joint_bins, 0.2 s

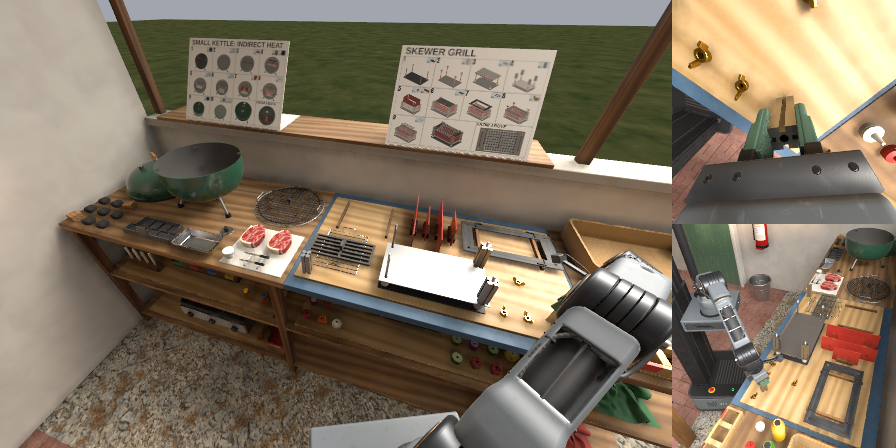R joints 61 57 60 14 64 85, 385 -503 82, 19 10 -98, 47 -88 0, 28. Torso joints 460. Base. Camera 25 158 718, 77 -7 -63, -9 -100 0

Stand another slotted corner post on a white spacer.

127 119 127 127 137 131 0 128 128 128 128
